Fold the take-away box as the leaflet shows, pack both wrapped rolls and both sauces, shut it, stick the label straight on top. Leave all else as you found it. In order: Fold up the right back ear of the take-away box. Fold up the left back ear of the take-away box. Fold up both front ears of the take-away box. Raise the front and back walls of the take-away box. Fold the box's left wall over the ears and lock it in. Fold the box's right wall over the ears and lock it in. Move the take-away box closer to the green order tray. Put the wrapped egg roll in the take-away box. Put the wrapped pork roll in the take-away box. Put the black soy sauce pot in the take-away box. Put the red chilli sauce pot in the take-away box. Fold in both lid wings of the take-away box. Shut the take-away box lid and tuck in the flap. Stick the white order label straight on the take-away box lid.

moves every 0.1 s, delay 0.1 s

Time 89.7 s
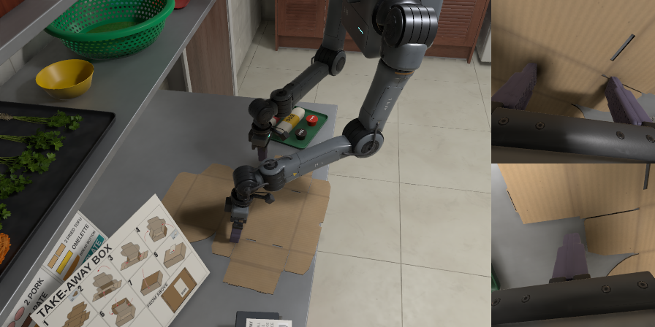C542 R497785566500600500471500404000e561719629 L473789491479598500498500400094e570717515

R500503501
hold
hold
L500512500
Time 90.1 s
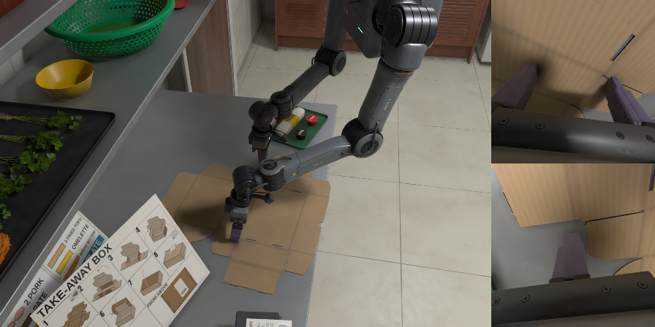C542 R497786567500600500471500404000e561719629 L473789491480598500498500400094e570717515

hold
hold
R499499501
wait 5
Re498500505
hold
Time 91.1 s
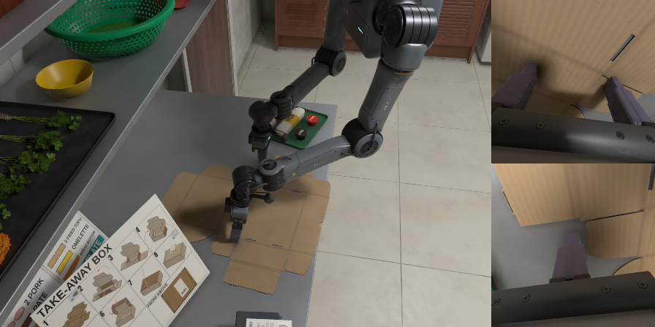C542 R497786566500600500471500404000e560719630 L473789491480598500498500400094e570717515

R499500502e497500504
Re496501503
hold
Re495500501
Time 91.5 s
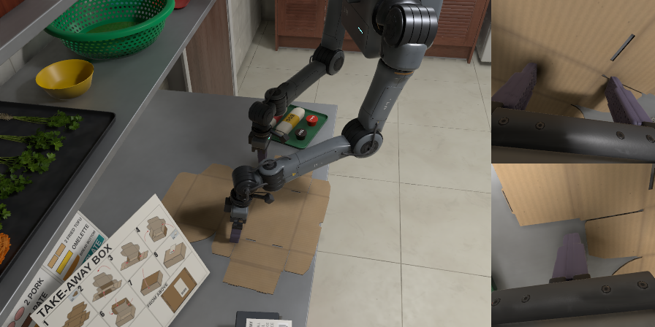C542 R496786567500600500471500404000e559719631 L473789491480598500498500400094e570718515

hold
R499501501e492498500
R500508499e490498499
R498513499e491499499
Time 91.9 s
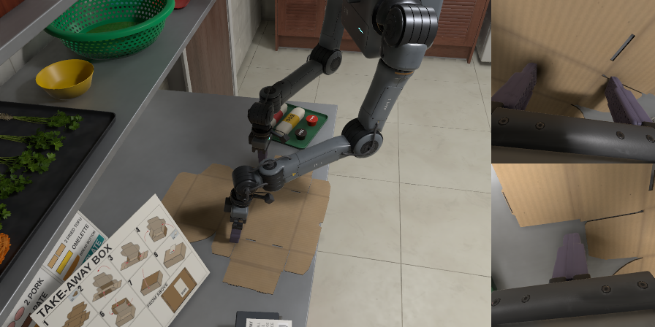C542 R496787566499600500471500404000e555718632 L473789491480598500498500400094e570717515

R500511497e494499498
R499504495
R498501495
R498499495
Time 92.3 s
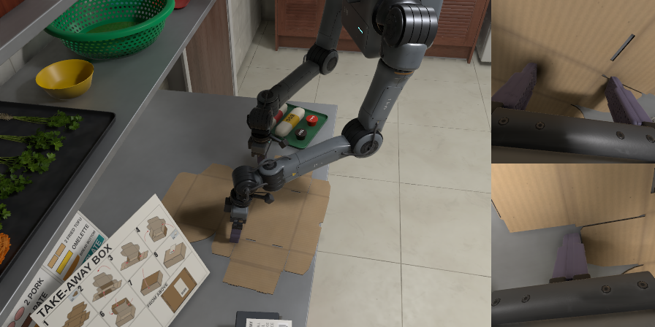C542 R496790565500600500471500404000e553718631 L473789491480598500498500400094e570717515

R499496497
R499492497
R499489496
R499485494
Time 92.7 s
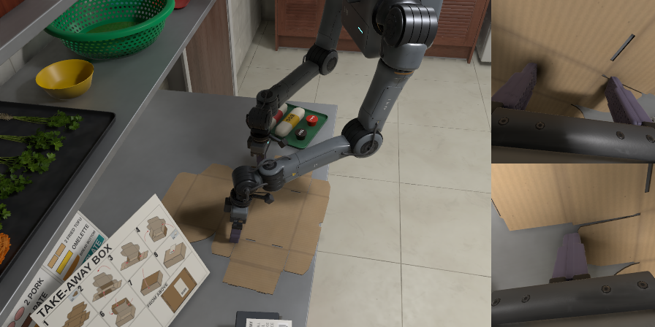C542 R496788564500600501471501404000e553718630 L473789491480598500498500400094e570717515

R498481490
R497479486
R495478480
R494480474499500502500
